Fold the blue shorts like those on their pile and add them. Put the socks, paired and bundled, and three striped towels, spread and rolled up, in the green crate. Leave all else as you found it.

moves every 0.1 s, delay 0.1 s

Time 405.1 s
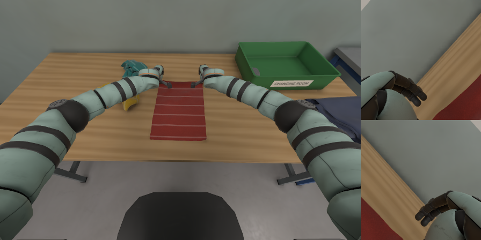C557 R526619397497592539495461592037t513515604i518564605m504564605e575575301 L473620397502592539495539408037t513485605i518437605m503436605e424575302 E500548

R510479476492498499500 L490479476493502500500e475485497
R510483473493498500500m500500501 L490483473493501501500
R509486471493499500500 L490486472492501501500
R508491470492499499500 L491490471492501500500
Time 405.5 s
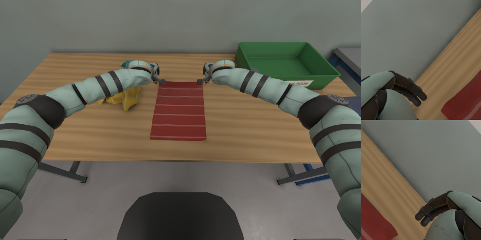C557 R530611386497595530493470595037t513515604i518564605m504564605e586568300 L469612386502596530492530405037t513485605i518437605m503436605e412568301 E500548

R507494469492498499500 L493493469493502500500
R506495468493498500500 L494495468493502501500
R506496468494499499500 L494496468493501501500
R505497468494499499500 L495497468493501501500e485492493
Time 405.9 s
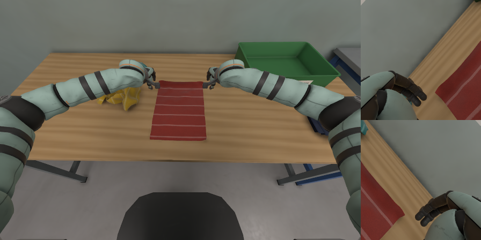C557 R533609373498598520491480597037t513515604i518564605m504564606e596565296 L466609373502598520490520403037t513485605i518437605m503436605e403566297 E500548

R504497468493499500500 L496497468494502501500e486491494
R504498468493498499500e512491494 L496497468494502501500
R503498468494498499500e512491493 L496498468493501500500
R502498468494499500500e510493493 L497498468494501500500
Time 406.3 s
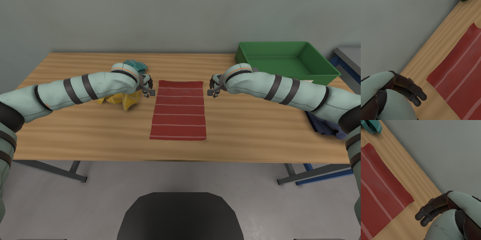C557 R535609360499599512488488599037t513515604i518564605m504564606e602562292 L464609360501599513487513402037t513485605i518437605m503436605e396562293 E500548

R502499469494499500500 L498498468494501501500
R501498475495499499500 L499499475495501501500
R500499482 L500499483
R500499491498500500500 L500499491498500500500
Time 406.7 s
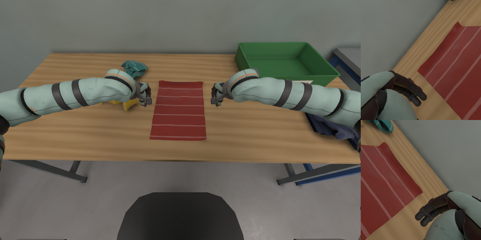C557 R536609347499600505487495599037t513515604i518564605m504564606e607560290 L463609347501600505486505401037t513485605i518437605m503436605e391560291 E500548

R500499497
hold
hold
R497499495m500499500 L502499495t500498500
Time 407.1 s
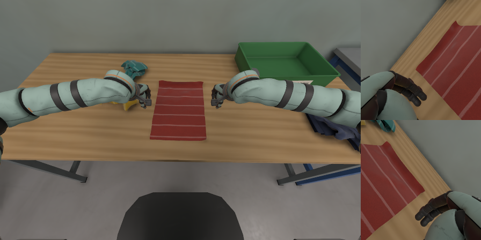C557 R536609346499600503487497599037t513515604i518564605m504564606e607560289 L463609346501600503486503401037t513485605i518437605m503436605e391560290 E500548

R494501490500501500500i500499500 L503501490t500499500m500501500
R491503485 L505503485499499500500
R488504482499501500500 L506503482
R487505480499502500500 L507505482499499500500
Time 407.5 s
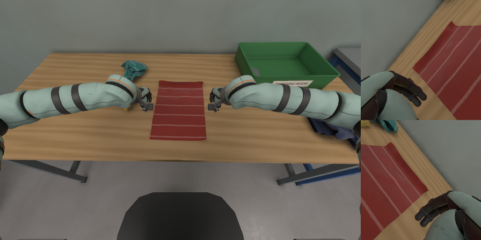C557 R533610341499600503488497599036t513515604i517563605m504563606e607561290 L465610341501600502486503401035t513485605i518437605m503437605e391561290 E500548

R488505481499502499500 L507506482
R488506481 L508506481499499501500
R488507481499501500500 L508506481
R488507481499502500500 L508507482499499500500
